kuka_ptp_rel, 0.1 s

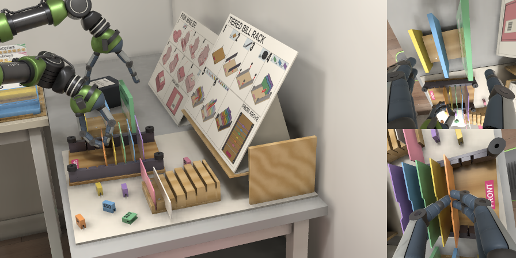R joints -48 11 65 -60 -68 -109, 478 15 77, 18 -35 -92, -96 13 -24, 0, tips 0 -8 145, 12 5 146, -12 7 146. L joints 6 3 96 16 -62 155, 550 246 165, 0 0 -100, 96 -28 0, 126, tips 0 75 145, 12 -74 146, -12 -74 147. Torso joints 805. Base. Camera 352 -1324 691, 25 88 -41, 95 -29 -5

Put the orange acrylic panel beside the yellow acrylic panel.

R: PTP_REL {A1 -0.46, A2 -0.10, A3 -0.56, A4 -1.44, A5 -0.09, A6 1.64}
R: SET_index({index_x 0.0, index_y 1.0, index_z 0.3})
R: SET_middle({middle_x 0.0, middle_y -1.2, middle_z -0.4})
